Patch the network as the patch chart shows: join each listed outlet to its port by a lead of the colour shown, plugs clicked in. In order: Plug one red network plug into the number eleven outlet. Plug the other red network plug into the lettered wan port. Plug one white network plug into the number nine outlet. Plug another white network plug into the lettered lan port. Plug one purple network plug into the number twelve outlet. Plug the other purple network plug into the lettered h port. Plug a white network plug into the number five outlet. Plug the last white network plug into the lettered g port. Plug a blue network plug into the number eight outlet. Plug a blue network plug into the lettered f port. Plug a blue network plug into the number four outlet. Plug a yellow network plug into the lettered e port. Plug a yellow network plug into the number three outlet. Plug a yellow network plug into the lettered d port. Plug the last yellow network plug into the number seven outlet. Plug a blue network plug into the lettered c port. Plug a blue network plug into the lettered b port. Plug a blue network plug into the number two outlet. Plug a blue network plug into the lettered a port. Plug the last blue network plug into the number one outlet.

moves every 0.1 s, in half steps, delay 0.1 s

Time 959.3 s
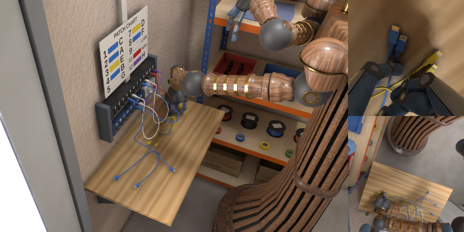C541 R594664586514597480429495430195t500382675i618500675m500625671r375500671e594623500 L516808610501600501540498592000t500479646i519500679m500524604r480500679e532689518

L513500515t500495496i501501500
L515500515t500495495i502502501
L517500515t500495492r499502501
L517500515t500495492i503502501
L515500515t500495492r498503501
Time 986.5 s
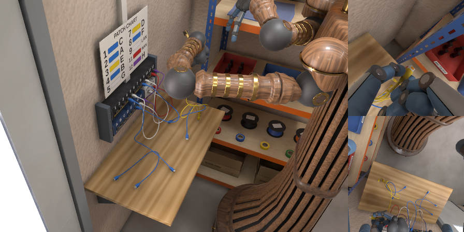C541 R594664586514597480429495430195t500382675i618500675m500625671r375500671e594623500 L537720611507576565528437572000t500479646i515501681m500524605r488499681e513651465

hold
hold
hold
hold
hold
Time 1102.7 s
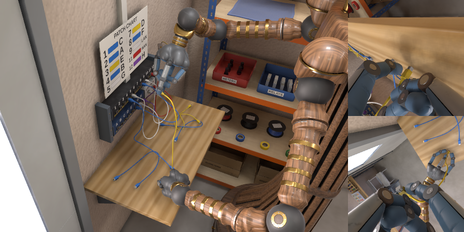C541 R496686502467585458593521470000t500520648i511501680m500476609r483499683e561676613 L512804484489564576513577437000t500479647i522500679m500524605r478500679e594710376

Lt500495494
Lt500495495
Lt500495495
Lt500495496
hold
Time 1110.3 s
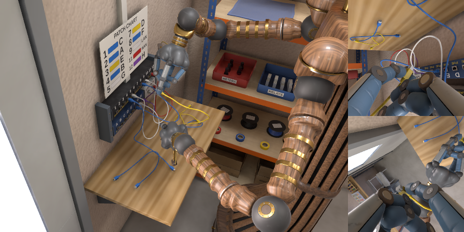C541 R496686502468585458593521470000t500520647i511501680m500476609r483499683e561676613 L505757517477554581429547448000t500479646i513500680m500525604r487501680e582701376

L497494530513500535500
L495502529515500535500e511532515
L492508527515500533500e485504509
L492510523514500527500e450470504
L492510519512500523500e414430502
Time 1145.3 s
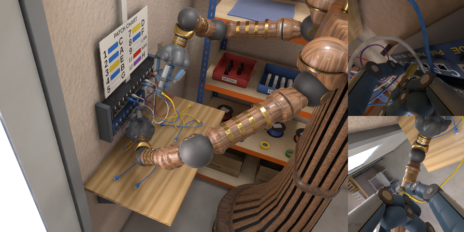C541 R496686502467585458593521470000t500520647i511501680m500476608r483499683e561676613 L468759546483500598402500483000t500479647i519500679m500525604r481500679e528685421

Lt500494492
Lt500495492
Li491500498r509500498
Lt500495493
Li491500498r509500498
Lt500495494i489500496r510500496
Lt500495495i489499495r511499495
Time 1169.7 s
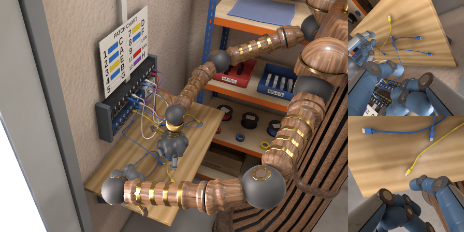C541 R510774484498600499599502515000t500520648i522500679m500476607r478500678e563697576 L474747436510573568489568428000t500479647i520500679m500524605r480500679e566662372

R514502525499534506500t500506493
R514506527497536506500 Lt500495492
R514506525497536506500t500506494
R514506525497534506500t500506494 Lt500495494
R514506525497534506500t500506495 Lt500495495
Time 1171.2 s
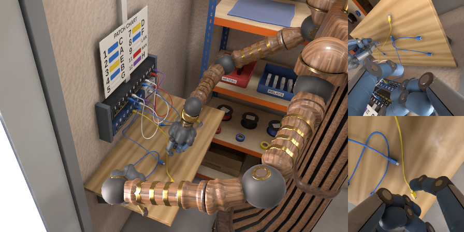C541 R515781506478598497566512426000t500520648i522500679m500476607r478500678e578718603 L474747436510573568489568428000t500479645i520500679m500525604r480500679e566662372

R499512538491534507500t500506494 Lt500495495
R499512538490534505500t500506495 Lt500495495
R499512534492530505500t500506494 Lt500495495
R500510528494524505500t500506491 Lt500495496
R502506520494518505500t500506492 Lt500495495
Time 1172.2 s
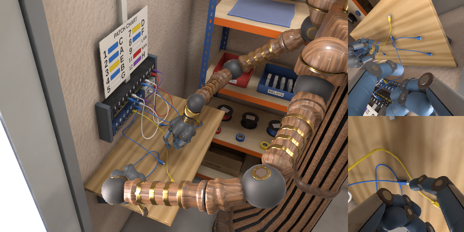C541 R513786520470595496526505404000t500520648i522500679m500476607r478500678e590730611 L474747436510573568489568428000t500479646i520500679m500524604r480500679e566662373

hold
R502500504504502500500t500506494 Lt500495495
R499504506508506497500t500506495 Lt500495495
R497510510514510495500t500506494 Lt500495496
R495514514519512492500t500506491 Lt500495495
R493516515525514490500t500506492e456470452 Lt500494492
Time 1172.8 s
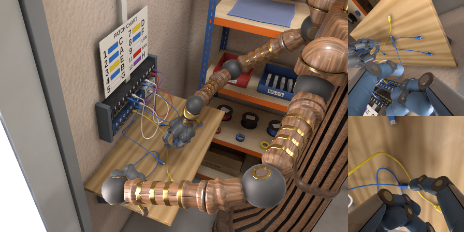C541 R513788522472596504522510403000t500520650i522500679m500477607r478500678e588728608 L474747436510573568489568428000t500479648i520500679m500524605r480500679e566662373

R491516517527518490500t500506491 Lt500495492
R490516519529518489500t500506492 Lt500495492
R492518519529518489500 Lt500495493
R494520519527516490500t500506493
R494522521523514492500 Lt500495495
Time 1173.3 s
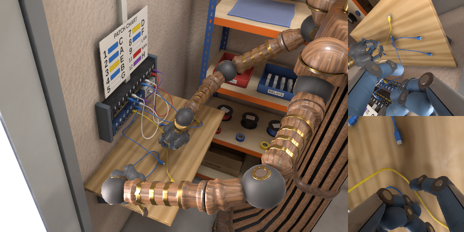C541 R510793527485594532509533406000t500520648i522500679m500476607r478500678e578721593 L474747436510573568489568428000t500479646i520500679m500524604r480500679e566662372

R496522520518512494500t500506494
R498526520512508497500t500506495 Lt500495495
R498530520506504497500t500506495 Lt500495495
R500530520
R501526516t500506491 Lt500494492
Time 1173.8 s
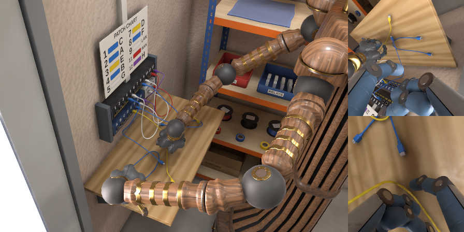C541 R508800533494588547502547412000t500520650i522500679m500476607r478500678e575719582 L474747436510573568489568428000t500479648i520500679m500524605r480500679e566662372

R501522514t500506492
R501516510t500506492 Lt500495492
R503510506500500502500t500506492 Lt500495493
hold
Rt500506493 Lt500495495
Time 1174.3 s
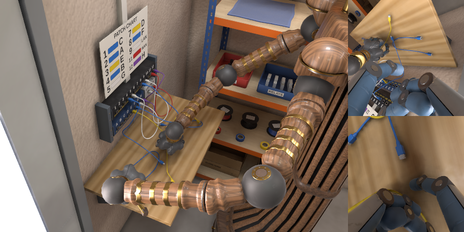C541 R508806536494588547502547412000t500520648i522500679m500476607r478500678e577721583 L474747436510573568489568428000t500479646i520500679m500524604r480500679e566662372

hold
R502498504t500506494 Lt500495495
Rt500506494 Lt500495495
R502500502
R502500502t500506491 Lt500494492
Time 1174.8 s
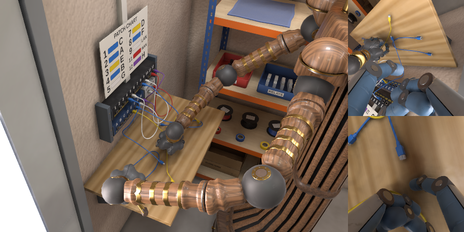C541 R508807536494588547502547412000t500520649i522500679m500476607r478500678e577721583 L474747436510573568489568428000t500479648i520500679m500524605r480500679e566662372

R502502504 Lt500495492
R500502504t500506491 Lt500495492
R500502504 Lt500495493
R502500504
Rt500506493i500501499 Lt500495495
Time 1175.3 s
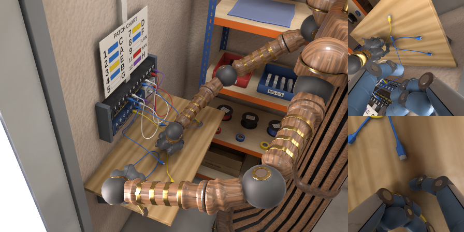C541 R508807537494588547502547412000t500520647i522500679m500476607r478500678e577721583 L474747436510573568489568428000t500479646i520500679m500524604r480500679e566662372

Rt500506494i501501500
Ri502501500 Lt500495495
Rt500506495i502502501 Lt500495495
Ri499501501r508500500
Ri492501500 Lt500495492
Rt500506491r508500499
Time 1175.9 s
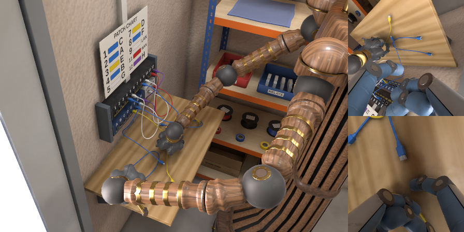C541 R508807537494588547502547412000t500520650i521500679m500476607r481500679e577721583 L474747436510573568489568428000t500479648i520500679m500524605r480500679e566662372

Rr508500499 Lt500495492
Rt500506491r508500499
Rt500506492i497500499r506500499
Ri497500499 Lt500495495
Rt500506493i496500499
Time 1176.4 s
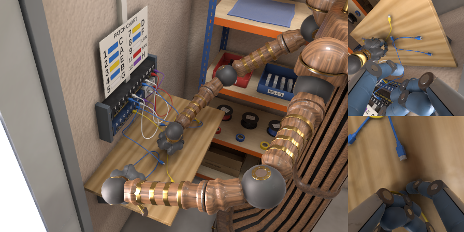C541 R508808537494588547502547412000t500520647i514500678m500476607r491500678e577721583 L474747436510573568489568428000t500479646i520500679m500525604r480500679e566662372

Rt500506494 Lt500495495
Rt500506494 Lt500495495
Rt500506495
Rt500506494 Lt500495492
Rt500506491
R502498500t500506491 Lt500495492
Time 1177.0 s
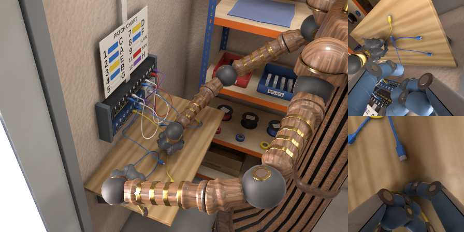C541 R508808537494588547502547412000t500520650i511500677m500476607r492500678e577721583 L474747436510573568489568428000t500479646i520500679m500524605r480500679e566662372

R502492496498500498500t500506491
R503486492 Lt500495494
R503478484496500500500 Lt500495495
R502470478494500501500t500506493
R502460474494500499500t500506494 Lt500495495
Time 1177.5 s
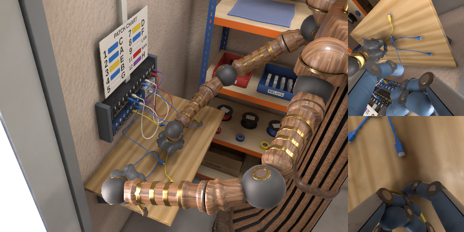C541 R508804534494589544502544410000t500520647i511500677m500476607r492500678e577721583 L474747436510573568489568428000t500479647i520500679m500525604r480500679e566662372

R503454468492498499500t500506494e485478491 Lt500495495
R505450465490498499500t500506495
R507446467490498499500t500506494 Lt500495492
R509442467490498499500t500506491
R507438467490498499500t500506491 Lt500495492
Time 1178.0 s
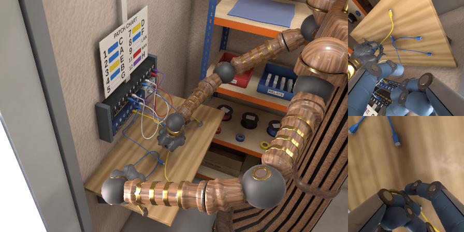C541 R508791524494593536504537407000t500520649i511500677m500476607r492500678e574717583 L474747436510573568489568428000t500479646i520500679m500524605r480500679e566662372

R509438469488498499500t500506491
R509440469488498499500 Lt500495494
R506442473490496499500 Lt500495495
R504442478492496499500t500506493e482474496 Lt500495495
R503444484492496499500t500506494e476462502 Lt500495495
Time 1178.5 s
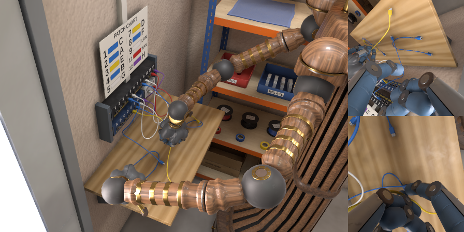C541 R510775515494596526507527404000t500520647i511500677m500476607r492500678e572714584 L474747436510573568489568428000t500479647i520500679m500525604r480500679e566662372

R501444486492496497500t500506495e472454506 Lt500495495
R499444488492498497500e472450506
R499448490492498499500e474452506 Lt500495492
R501454490494496499500t500506491e477450508
R501462492494496499500e478452506 Lt500495492
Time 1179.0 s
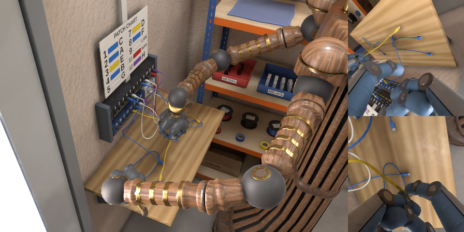C541 R509761511494598520510520403000t500520649i511500677m500476607r492500678e566703587 L474747436510573568489568428000t500479647i520500679m500524605r480500679e566662372

R500470496t500506491e484462503
R502480498496500498500e488474499 Lt500495494
R504490500498500498500 Lt500495495
Rt500506493 Lt500495495
Rt500506494 Lt500495495
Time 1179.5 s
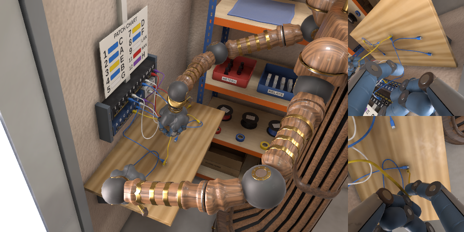C541 R509755509495598517512517402000t500520647i511500677m500476607r492500678e562694590 L474747436510573568489568428000t500479647i520500679m500525604r480500679e566662372

Rt500506495 Lt500495495
Rt500506495 Lt500495496
L504498504t500495495
Rt500506491 L507506513t500494492
L512516523502502500500t500495492
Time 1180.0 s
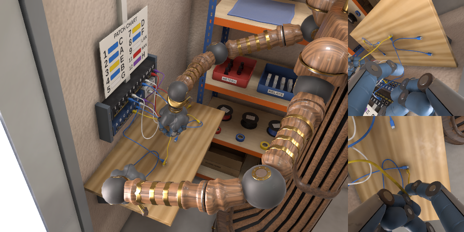C541 R509755509495599517512517402000t500520650i511500677m500476607r492500678e562694590 L474747436510573568489568428000t500479649i520500679m500524605r480500679e566662372

Rm500498505 L517526537502504502500t500495492
Rt500506492 L523536550502504504500
Rt500506493 L528546562504504504500
L530554570504506504500
Rt500506494 L533558573504506504500t500495495
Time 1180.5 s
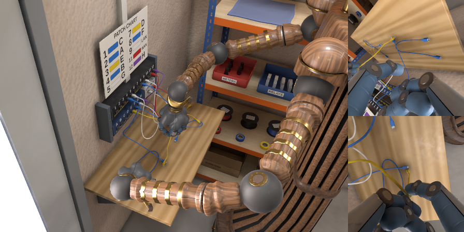C541 R509755509495599517512517402000t500520648i511500677m500476607r492500678e562694590 L479757449511571569485570430000t500479646i520500679m500525604r480500679e566668373

Rt500506494 L533556573507506505500t500495495
Rt500506495 L532556571507506505500t500495496
Rt500506494 L533556573504506504500t500495495
Rt500506491 L533556573504506504500t500494492e490554525
Rt500506492 L533556573504506504500t500495492e492558527
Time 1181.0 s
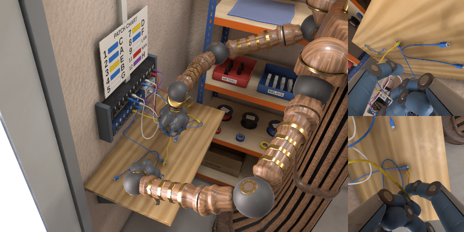C541 R509755509495599517512517402000t500520649i511500677m500477607r492500678e562694590 L488774470513568572478573435000t500479648i520500679m500524605r480500679e564680377

Rt500506491 L533556573505504506500t500495492
L532556571505504506500t500495493
L532556571504506504500
Rt500506493 L532554571504506504500t500495495
Rt500506494 L528548562504506504500
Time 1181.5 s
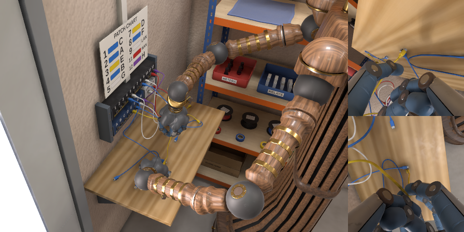C541 R509755509495599517512517402000t500520647i511500677m500476607r492500678e562694590 L496790490515565575472575440000t500479646i520500679m500525604r480500679e563694384

Rt500506495 L523540550502504504500t500495495
L517528537502502504500t500495495
L512516523
Rt500506491 L507506511t500494492
hold
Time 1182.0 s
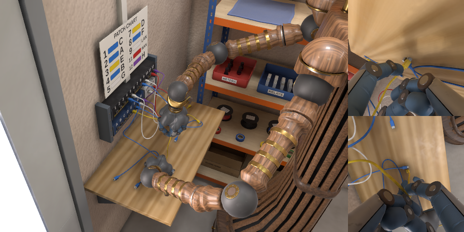C541 R509755509495599517512517402000t500520649i511500677m500477607r492500678e562694590 L500799501516563576469576443000t500479648i520500679m500524605r480500679e561703390

Lt500495492
Rt500506492 Lt500495493
Rt500506493
L502500504t500495495
Rt500506494 L505504510
Rt500505494 L505508514t500495495
Rt500505495 L506512518502500498500t500495495
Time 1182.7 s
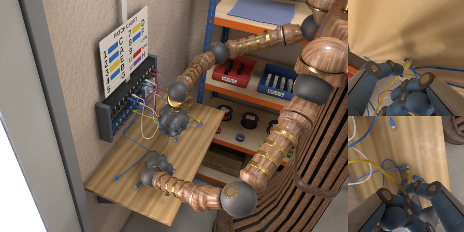C541 R509755509495599517512517402000t500520649i511500677m500476606r492500678e562694590 L501800502516563576469576443000t500479648i520500679m500525604r480500679e561703391

Rt500506494 L508514521
Rt500506491 L508516521502498500500t500494492
Rt500506491 L506514518t500495492
Rt500506491 L508512517t500495492
L507510515502500500500t500495493
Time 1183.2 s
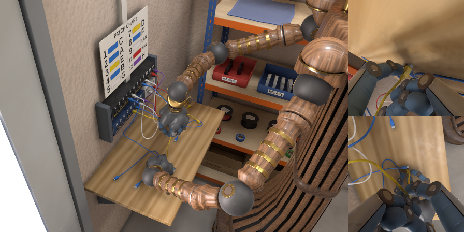C541 R509755509495599517512517402000t500521647i511500677m500476607r492500678e562694590 L502805507516562577470577444000t500479646i520500679m500524605r480500679e560708395

L505506510
Rt500506493 L502500504t500495495
Rt500506494
Rt500506495 Lt500495495
Lt500495495
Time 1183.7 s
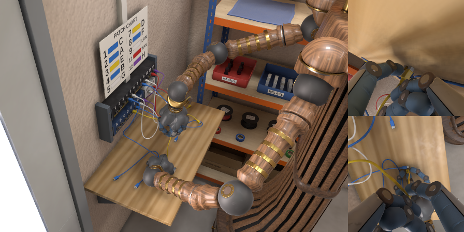C541 R509755509495599517512517402000t500520648i511500677m500476606r492500678e562694590 L502806509516561578470578445000t500479648i520500679m500525604r480500679e560709396

Rt500506494 Li492500499r508500499
Rt500506491 Lt500495491
Lt500495491i492500499r508500499
Rm500498505 Lt500495492i492500498r508500499
Li492500499
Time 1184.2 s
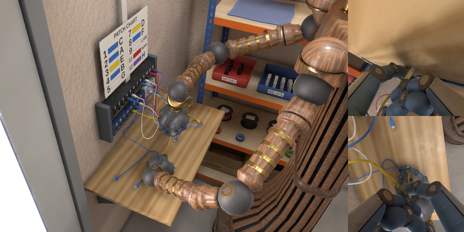C541 R509755509495599517512517402000t500521647i511500677m500476607r492500678e562694590 L502806509516561578470578445000t500479645i514500679m500524604r486500679e560709396

Lr508501499
Lt500495495i491500497r509501498
Rt500506494 Li486501493r512502495
Rt500506495 Lt500495496i484502491r517502491
Rm500499506 Lr516503491
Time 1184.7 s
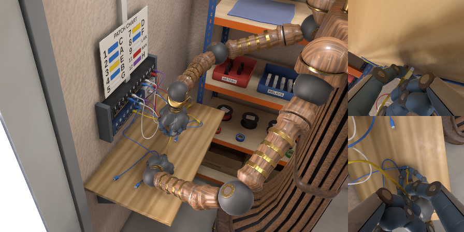C541 R509755509495599517512517402000t500520649i511500677m500475606r492500678e562694590 L502806508516561578470578445000t500479647i512499681m500525604r486499682e560709396

Rt500506494
Rt500506491 Lt500494491i495501496
Rm500498505
Ri508500501r492500501 Lt500495492i493501495
Rt500506492 Li486500492
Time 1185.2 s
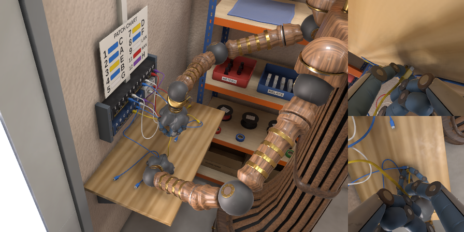C541 R509755509495599517512517402000t500521647i511500677m500476607r492500678e562694590 L502806508516561578470578445000t500479646i515500681m500524605r489500680e560709396

Rt500506493i508500501r492500501 Lt500495494i483500491
Ri508500500r492500500
Rt500505494i508500500r492500500
Rt500505494i508500500r492500500
Rt500506495i508500500r492500500
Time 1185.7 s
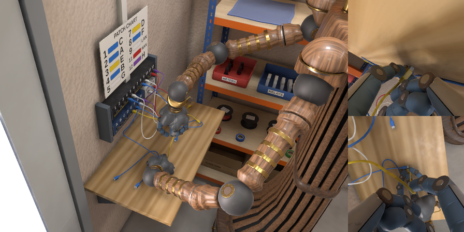C541 R509755509495599517512517402000t500520648i523500678m500475606r480500678e562694590 L502806508516561578470578445000t500479647i515500681m500525604r489500680e560709396

Rt500506494i509500501m500499506r492500500
Rt500506491i508500501r491500500
Rt500506491m500498505r491500501
Rt500506491
hold
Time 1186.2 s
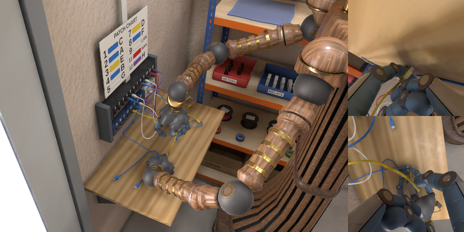C541 R509755509495599517512517402000t500521647i534500679m500476607r468500678e562694590 L502806508516561578470578445000t500479646i515500681m500524605r489500680e560709396

hold
R508490501498500500500e496490502
R514478501496498500500t500506494e493480513
R520462500494498501500e488462521
R526452500492498501500t500505494e485446529
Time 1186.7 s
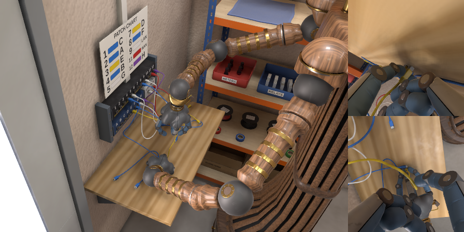C541 R511752509495599515513515402000t500521648i534500679m500476606r466500679e561692591 L502806508516561578470578445000t500479647i515500681m500525604r489500680e560709396

R530448501492496501500t500505494e487446531
R530450501492496499500t500505495e488446527
R524458500492498499500m500499506e494466519
R518470500e499488510
R512484501498500498500e500498502
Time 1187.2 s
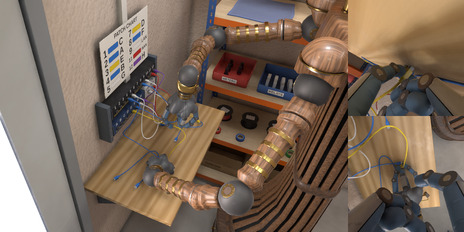C541 R517740509493599508515509402000t500520650i534500679m500475607r466500679e559679600 L502806509516561578470578445000t500479646i515500681m500524605r489500680e560709396

Rt500506492m500499506e498494496
Rt500506492
hold
Rt500506493
Rt500506494
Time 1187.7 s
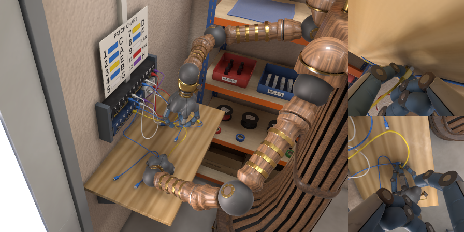C541 R518739508494600507515508402000t500520648i534500679m500475607r466500679e558678601 L502806508516561578470578445000t500479647i515500681m500525604r489500680e560709396

Rt500506494
Rt500506495
Rt500506494
hold
Rt500506491
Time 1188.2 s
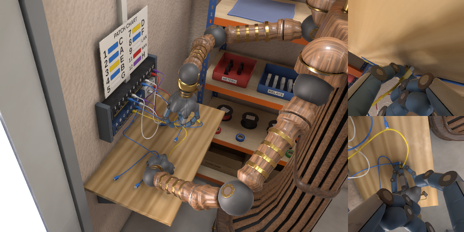C541 R518738508494600507515508402000t500520651i534500679m500476607r466500679e558678601 L502806508516561578470578445000t500479646i515500681m500524605r489500680e560709396

Rm500498505
hold
hold
Rt500506494m500499506
R504500500498500500500t500506494
R504500496t500506495e501510494
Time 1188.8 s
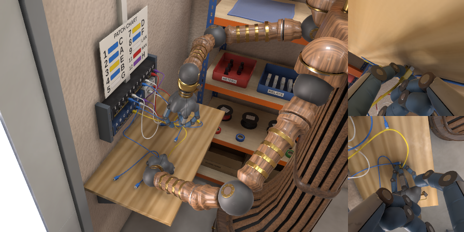C541 R518738508494600507515508402000t500520649i534500679m500475606r466500679e558678601 L502806508516561578470578445000t500479647i515500681m500525604r489500680e560709396

R506502495496498500500e504518496
R507502493494498503500t500506493e504518498
R507502491494500503500t500506491e506522497
R507502489494502503500e508528495
R507504487492500505500e508530495
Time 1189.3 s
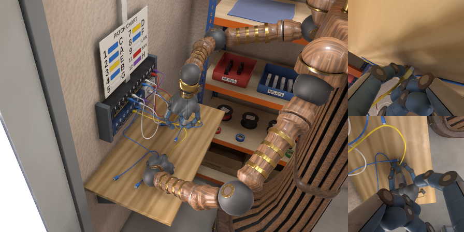C541 R519739506493600503516504401000t500520650i534500679m500476607r466500679e560683601 L502806508516561578470578445000t500479646i515500681m500524605r489500680e560709396

R507502487492500505500e510532497
R509502487490502503500t500506494e512536497
R509504485488502505500e514538499
R507502485488502505500t500506495e516542497
R507500485488502505500e518544496
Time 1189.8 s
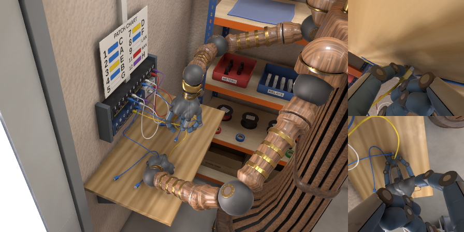C541 R520740502491599496515497401000t500520650i534500679m500476606r466500679e563692601 L502806508516561578470578445000t500479647i515500681m500525604r489500680e560709396

R507500487487504507500t500506493e520546496
R505500488487506507500t500506491e524550498
R503498490487506507500m500498505e526552496
R503496492485508507500e530554495
R502496496485510507500e532554495
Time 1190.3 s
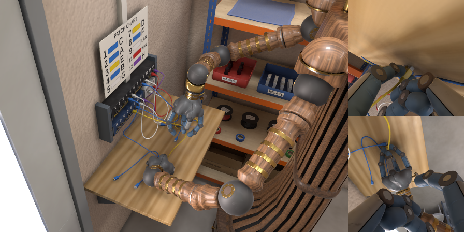C541 R520741498485598485512486402000t500520649i534500679m500476607r466500679e569706601 L502806508516561578470578445000t500479646i515500681m500524605r489500680e560709396

R500494498485510507500e534554493
R498494502485512507500t500506494m500499506e537556493
R497494506485514507500t500506495e539556492
R495494510485516507500e543556492
R493494517485516509500e545554492
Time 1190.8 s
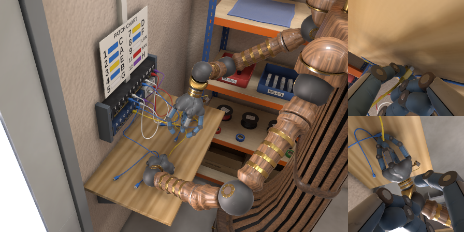C541 R519739497475593471502471404000t500520651i534500679m500475606r466500679e579721600 L502806508516561578470578445000t500479647i515500681m500525604r489500680e560709396

R494494523485518509500t500506491e547554492
R493496531487520507500e549552490
R491496537487522507500e553550487
R492498541487524507500e555548487
R494502547489524507500t500506494e555546485
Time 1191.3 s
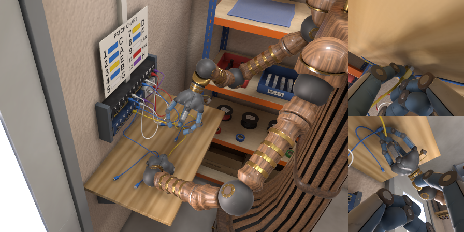C541 R516738504463586464487457411000t500520649i534500679m500476606r466500679e593737597 L502806508516561578470578445000t500479646i515500681m500524605r489500680e560709396

R495506553490524505500e557544485
R497508558490526505500t500506495e557542485
R499510562492528505500e559538485
R502512568494528505500t500506493e559534483
R504514572494528503500t500506491e559532483
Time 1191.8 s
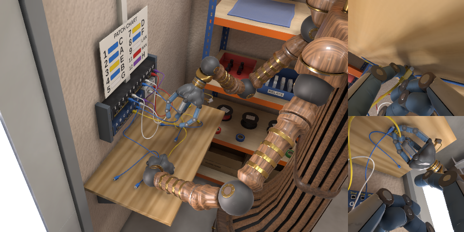C541 R513739517452581465471448420000t500520651i534500679m500476607r466500679e610749593 L502806509516561578470578445000t500479647i515500681m500525604r489500680e560709396

R509518574496528502500e559530483
R513520575498528502500e557526483
R517522577498528500500e557524483
R521524578500528500500e555522483
R525524576500528500500t500506494e553518483
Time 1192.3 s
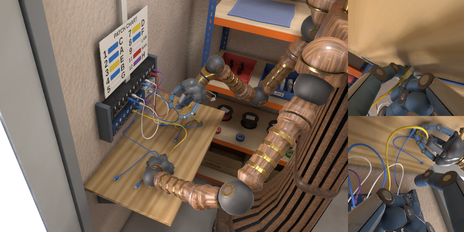C541 R515745540442578476450443434000t500520649i534500679m500476606r466500679e628758589 L502806509516561578470578445000t500479646i515500681m500524605r489500680e560709396

R527524574500526498500t500506495e549514484
R529524574502524498500t500506494
R532522571504524498500
R534522567504524498500t500506491
R536522561504522498500
